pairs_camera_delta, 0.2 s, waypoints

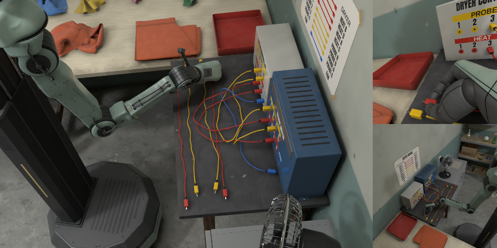R 95 -247 1682, -2 -20 98, 100 -8 0, 0, tips 22 41 147, 22 69 148, 8 52 81, -13 49 73. Base. Camera 1222, -7 -59 -80

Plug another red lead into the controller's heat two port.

position x=+0 y=+1 z=+1 rotation rx=-0.1 ry=+0.0 rz=+0.1 grip=-1 thumb thumb_x=+0 thumb_y=+12 thumb_z=-4 index index_x=+2 index_y=-12 index_z=-4 middle middle_x=+0 middle_y=+0 middle_z=-3 ring ring_x=+0 ring_y=+1 ring_z=-2 | base forward=+0 left=+0 turn_left=+0.0
